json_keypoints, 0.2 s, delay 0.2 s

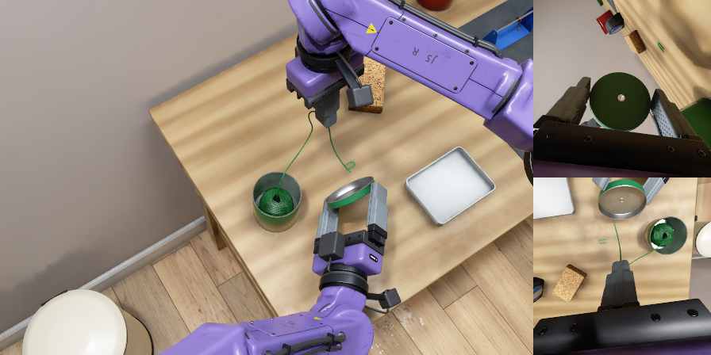R 569 -222 204, -17 -2 -98, -10 99 0, 0. L 461 -216 106, 74 -65 -14, 36 58 -73, 83. Camera 269 54 892, 34 -20 -92, -50 -86 0
{"right": {"points": [590.1, -219.5, 322.3, 570.4, -231.7, 204.1, 568.3, -211.8, 204.1]}, "left": {"points": [371.4, -137.8, 123.5, 479.4, -186.4, 68.5, 442.2, -245.6, 143.8]}}

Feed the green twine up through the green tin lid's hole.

{"right": {"points": [590.0, -219.6, 322.3, 570.2, -232.1, 204.1, 568.0, -211.4, 204.1]}, "left": {"points": [392.2, -152.7, 127.6, 499.5, -203.2, 77.8, 464.3, -258.0, 144.1]}}
